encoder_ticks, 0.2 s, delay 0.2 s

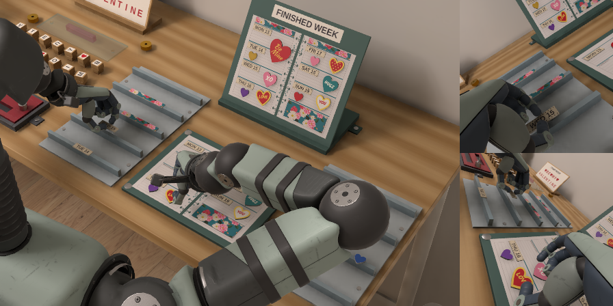R joints 121 44 62 132 31 12 -29, 414 -28 30, -12 37 -92, 86 50 8, 22, tips 13 16 90, 13 63 92, 5 37 62, -8 34 55. L joints 133 56 45 120 34 3 -29, 493 175 31, -5 -37 -93, -99 14 0, 3, tips 14 -27 90, 15 -48 92, 5 -36 58, -8 -35 51. Torso joints 548. Base. Camera -338 -545 1011, 63 34 -70, 47 -88 0
3420,2552,2755,3548,2405,2187,1718,22,13,16,90,13,63,92,5,37,62,-8,34,55,3566,2690,2560,3419,2437,2082,1719,3,14,-27,90,15,-48,92,5,-36,58,-8,-35,51,548,0,0,2048

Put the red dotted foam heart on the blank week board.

3503,2794,2688,3590,2466,2036,1559,22,14,16,90,14,63,91,5,37,63,-8,34,55,3526,2562,2622,3452,2443,2159,1863,0,14,-29,90,16,-46,90,5,-36,58,-8,-35,51,548,0,0,2048
